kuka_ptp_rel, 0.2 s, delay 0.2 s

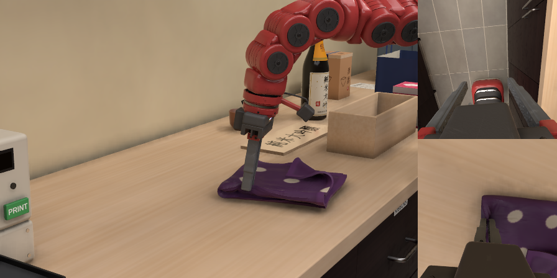R joints -2 18 25 8 23 -29 36, 555 -516 34, 3 -13 -99, -97 -24 0, 4. L joints 10 34 -22 -3 8 -29 33, 659 -49 202, 0 0 -100, 0 -100 0, 80. Torso joints 806. Camera 1584 57 407, -82 -52 -24, -54 84 1

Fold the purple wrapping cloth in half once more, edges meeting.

R: PTP_REL {A1 -0.52, A2 -0.35, A3 0.26, A4 0.32, A5 0.89, A6 -0.22, A7 0.72}
R: GRIP(0.0)
